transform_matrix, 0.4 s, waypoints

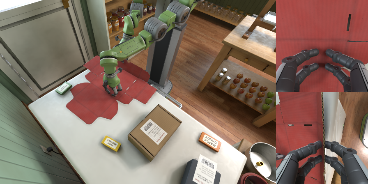R 448 -57 938, 41 -1 -91, -91 1 -41, 0, tips 18 -5 145, 18 7 144, -18 7 144, -18 -5 145. L 669 54 905, 1 0 -100, 1 100 0, 13, tips 18 15 144, 18 -14 144, -18 -15 144, -18 15 144. Base. Camera 1022 452 1623, -50 -31 -81, -58 81 5
right matrix: -0.008 -0.912 0.410 0.448 -1.000 0.006 -0.006 -0.057 0.003 -0.410 -0.912 0.938; gripper: 0.000; thumb: 0.018 -0.005 0.145; index: 0.018 0.007 0.144; middle: -0.018 0.007 0.144; ring: -0.018 -0.005 0.145
left matrix: -1.000 0.011 0.015 0.669 0.011 1.000 -0.003 0.054 -0.015 -0.002 -1.000 0.905; gripper: 0.013; thumb: 0.018 0.015 0.144; index: 0.018 -0.014 0.144; middle: -0.018 -0.015 0.144; ring: -0.018 0.015 0.144
base: 0.000 0.000 0.000

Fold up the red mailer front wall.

right matrix: -0.011 -1.000 0.005 0.477 -1.000 0.011 -0.001 -0.055 0.001 -0.005 -1.000 0.943; thumb: 0.018 0.024 0.124; index: 0.018 -0.035 0.111; middle: -0.018 -0.034 0.112; ring: -0.018 0.035 0.112
left matrix: -1.000 0.010 0.001 0.664 0.010 1.000 -0.003 0.056 -0.001 -0.003 -1.000 0.891; gripper: 0.026; thumb: 0.019 0.021 0.146; index: 0.018 -0.020 0.146; middle: -0.018 -0.021 0.147; ring: -0.018 0.020 0.147
